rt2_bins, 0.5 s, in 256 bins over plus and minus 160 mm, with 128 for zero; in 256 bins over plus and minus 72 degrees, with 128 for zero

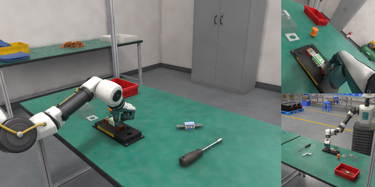R 577 -390 44, 2 11 -99, 99 10 3, 0, tips 17 37 106, 18 57 108, 7 44 66, -9 40 59, -21 40 53. Base. Camera -122 -950 513, 78 51 -35, 53 -84 -4

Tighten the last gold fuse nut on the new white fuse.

0 125 129 128 126 138 28 255 128 128 128 128 128 128 128 129 127 127 129 128 128 129 127 128 128 128
